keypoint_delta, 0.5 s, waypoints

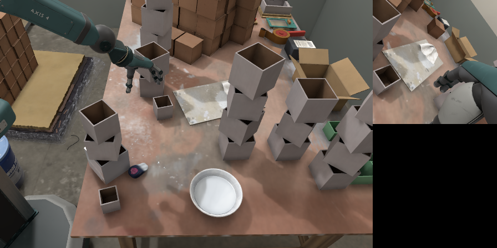R -101 635 744, 5 100 -6, 84 -1 54, 94, tips 15 -7 124, 21 101 126, 4 102 125. Base. Camera 1709, 6 74 67, 100 -8 0

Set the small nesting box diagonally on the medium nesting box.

R571668585460492583477500527t500500500i500500500m500500500 B500500500
